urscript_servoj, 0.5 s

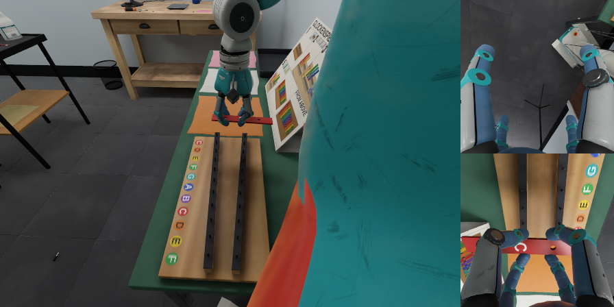R joints 45 84 -84 114 70 -53 65, 315 -432 138, 0 -1 -100, 95 -30 0, 34, tips 0 -24 123, 24 0 123, 0 24 123, -23 0 123. L joints 89 60 -59 88 -79 107 -41, 485 271 508, 0 -1 -100, 0 -100 1, 126, tips 0 73 123, 73 0 123, 0 -73 123, -73 0 123. Torso joints 648. Base. Head -60 45. Camera 117 -71 425, 35 -61 -71, -87 -50 0
servoj([0.7836, 1.4699, -1.4637, 1.9958, 1.2215, -0.9208, 1.1260]) # right
rq_move(186) # right
set_thumb([0.000, -0.024, 0.123]) # right
set_index([0.024, 0.000, 0.123]) # right
set_middle([0.000, 0.024, 0.123]) # right
set_ring([-0.023, 0.000, 0.123]) # right
servoj([1.5479, 1.0554, -1.0324, 1.5390, -1.3763, 1.8699, -0.7078]) # left
rq_move(0) # left
set_thumb([0.000, 0.073, 0.123]) # left
set_index([0.073, 0.000, 0.123]) # left
set_middle([0.000, -0.073, 0.123]) # left
set_ring([-0.073, 0.000, 0.123]) # left
set_torso([0.648])
set_base([0.000, 0.000, 0.0000])
set_head([-1.0475, 0.7838])

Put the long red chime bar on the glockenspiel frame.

servoj([0.8155, 1.4331, -1.4399, 1.8210, 1.3473, -0.9287, 0.9585]) # right
rq_move(188) # right
set_thumb([0.000, -0.022, 0.122]) # right
set_index([0.022, -0.001, 0.122]) # right
set_middle([0.001, 0.023, 0.123]) # right
set_ring([-0.022, -0.001, 0.122]) # right
set_base([0.000, 0.000, 0.0002])
set_head([-1.0474, 0.7825])
